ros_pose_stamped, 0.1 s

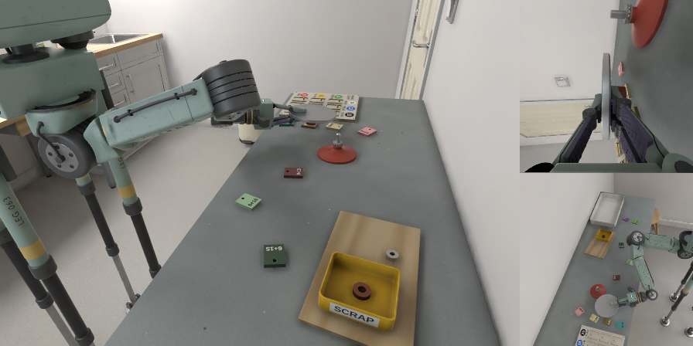R 492 549 82, 76 64 -9, -7 -6 -100, 10. Camera 891 -302 452, -47 71 -53, 85 53 -5
pose: {position: {x: 0.4919, y: 0.5492, z: 0.0817}, orientation: {x: -0.670, y: 0.313, z: -0.285, w: 0.610}}
gripper: {position: 0.0096}

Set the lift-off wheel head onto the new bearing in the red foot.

pose: {position: {x: 0.5144, y: 0.5318, z: 0.1148}, orientation: {x: -0.655, y: 0.320, z: -0.302, w: 0.615}}
gripper: {position: 0.0000}
